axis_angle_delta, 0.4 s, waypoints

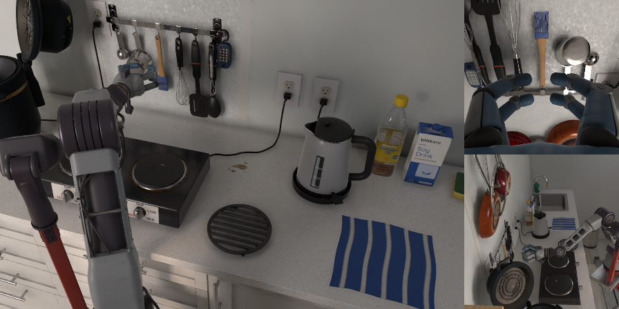R 663 692 263, 74 67 -6, -67 74 -1, 25, tips 18 -21 131, 18 20 131, -18 21 131, -18 -20 131. Base. Camera 261 -504 925, 40 66 -63, 86 -52 1

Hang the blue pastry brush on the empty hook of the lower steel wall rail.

done
